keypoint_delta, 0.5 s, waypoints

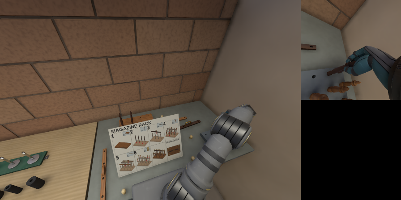R 537 548 483, 3 100 5, 47 -5 88, 11, tips 13 27 104, 20 50 105, 5 51 104. Base. Camera 720, 0 61 79, 100 0 0

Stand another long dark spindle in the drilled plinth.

R485422503506499510496501490t501506499i499496499m500498499
